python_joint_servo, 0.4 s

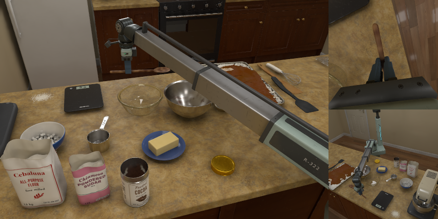R joints 16 101 281 331 0 -101 130, 1098 -304 84, 0 0 -100, 56 -83 0, 11. Camera 356 668 682, 40 -72 -57, -87 -49 1
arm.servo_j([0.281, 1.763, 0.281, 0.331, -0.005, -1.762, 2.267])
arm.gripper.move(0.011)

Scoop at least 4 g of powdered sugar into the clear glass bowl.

arm.servo_j([0.281, 1.774, 0.282, 0.332, -0.006, -1.775, 2.267])
arm.gripper.move(0.000)
